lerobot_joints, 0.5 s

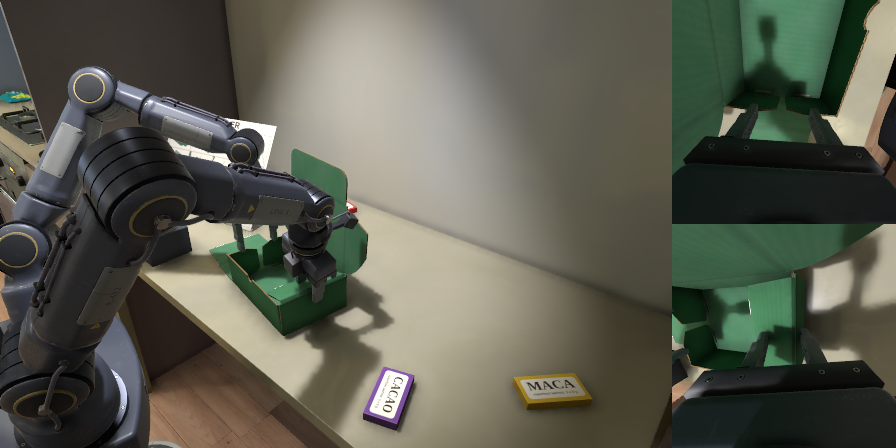R joints 14 26 21 98 -17 51 11, 496 -169 77, 14 29 -95, 6 -96 -29, 46. L joints -15 39 14 85 -29 69 -49, 492 50 86, 1 -1 -100, -100 -2 -1, 74. Torso joints 403. Base. Camera 129 -807 599, 50 73 -46, 82 -57 -2
{"right_j1.pos": 13.8, "right_j2.pos": 26.3, "right_j3.pos": 21.3, "right_j4.pos": 97.8, "right_j5.pos": -16.6, "right_j6.pos": 50.7, "right_j7.pos": 10.7, "right_grip.pos": 42, "left_j1.pos": -15.0, "left_j2.pos": 39.1, "left_j3.pos": 14.1, "left_j4.pos": 84.7, "left_j5.pos": -28.7, "left_j6.pos": 68.8, "left_j7.pos": -48.6, "left_grip.pos": 67, "t1.pos": 403.3, "forward.pos": 0.0, "left.pos": 0.0, "turn_left.pos": 0.0}

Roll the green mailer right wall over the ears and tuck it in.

{"right_j1.pos": -6.1, "right_j2.pos": 22.8, "right_j3.pos": 3.4, "right_j4.pos": 114.4, "right_j5.pos": -50.2, "right_j6.pos": 28.2, "right_j7.pos": 44.8, "right_grip.pos": 25, "left_j1.pos": -14.8, "left_j2.pos": 39.8, "left_j3.pos": 13.8, "left_j4.pos": 85.8, "left_j5.pos": -29.0, "left_j6.pos": 67.4, "left_j7.pos": -48.2, "left_grip.pos": 68, "t1.pos": 402.2, "forward.pos": 0.0, "left.pos": 0.1, "turn_left.pos": 0.0}
